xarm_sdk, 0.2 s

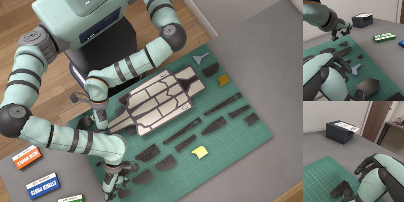R 674 -315 62, 49 7 -87, 14 -99 0, 23, tips 13 15 90, 13 64 92, 5 37 62. L 444 -259 63, -8 -49 -87, -99 13 2, 26, tips 13 -12 90, 13 -67 92, 5 -36 62. Base. Camera 698 -193 1016, -21 17 -96, 63 77 0
right.set_servo_cartesian([674.1, -315.3, 61.9, -179.7, -29.9, 7.9])
right.set_gripper_position(241)
right.move_thumb(13.3, 14.8, 90.3)
right.move_index(13.3, 64.0, 91.7)
right.move_middle(4.9, 36.6, 61.8)
left.set_servo_cartesian([443.9, -258.8, 62.9, 178.9, -29.6, -96.6])
left.set_gripper_position(279)
left.move_thumb(12.7, -12.4, 90.2)
left.move_index(13.0, -66.6, 92.0)
left.move_middle(5.1, -36.4, 62.0)
base.move(0.0, 0.0, 0.0)

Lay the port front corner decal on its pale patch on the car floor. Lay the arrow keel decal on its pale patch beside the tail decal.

right.set_servo_cartesian([685.4, -325.5, 42.8, -180.0, -30.1, 13.0])
right.set_gripper_position(246)
right.move_thumb(13.2, 14.0, 90.4)
right.move_index(13.3, 64.2, 92.3)
right.move_middle(4.8, 36.7, 61.6)
left.set_servo_cartesian([443.2, -276.7, 44.2, 179.4, -30.0, -97.1])
left.move_thumb(12.6, -12.2, 90.2)
left.move_index(13.0, -66.9, 91.2)
left.move_middle(5.1, -36.7, 61.5)
base.move(0.1, 0.1, 0.0)
